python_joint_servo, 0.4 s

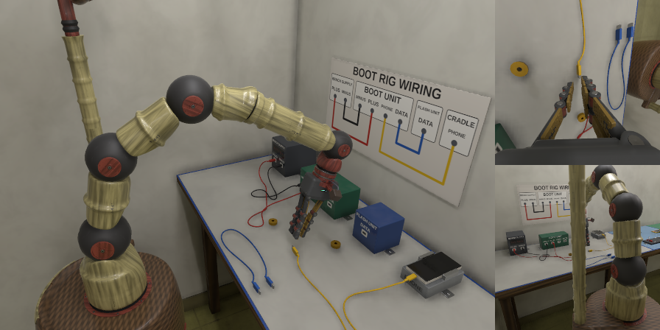R joints -14 14 33 71 -2 82 -95, 553 125 882, -34 -12 -93, -88 -32 36, 17. Torso joints 35. Base. Camera 413 -717 1529, -1 89 -45, 100 0 -2
arm.servo_j([-0.251, 0.246, 0.581, 1.237, -0.035, 1.437, -1.664])
arm.gripper.move(0.017)
torso.move(0.035)
base.move(0.000, 0.000, 0.000)

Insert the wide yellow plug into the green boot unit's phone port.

arm.servo_j([-0.246, 0.253, 0.581, 1.234, -0.035, 1.439, -1.668])
